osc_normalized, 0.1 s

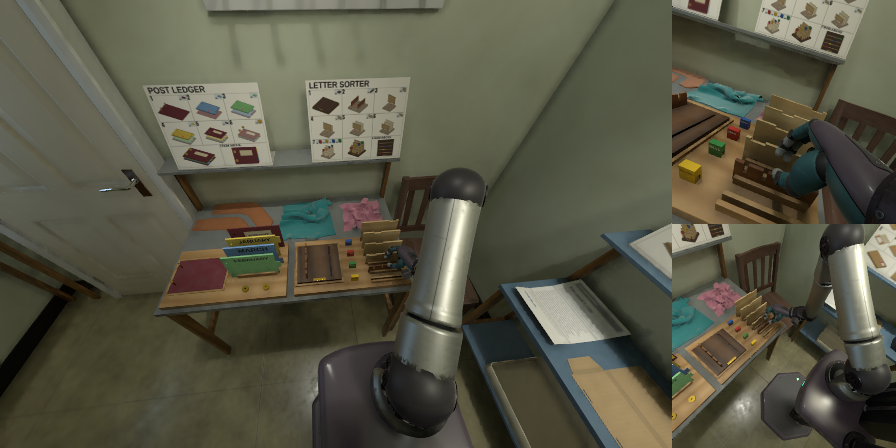R 485 -110 106, 31 41 -86, 94 -1 34, 16, tips 15 31 124, 24 62 126, 6 62 126, -10 40 66, -21 39 59. Base. Camera 21 145 867, 66 -6 -75, -9 -100 0

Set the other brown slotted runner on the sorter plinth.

[0.000, 0.000, 0.000, 0.000, 0.000, 0.000, 0.65, 0.000, 0.000, 0.000, 0.000, 0.000, 0.000, 0.000, 0.000, 0.000, 0.000, 0.000, 0.000, 0.000, 0.000, 0.000, 0.000, 0.000, 0.000]
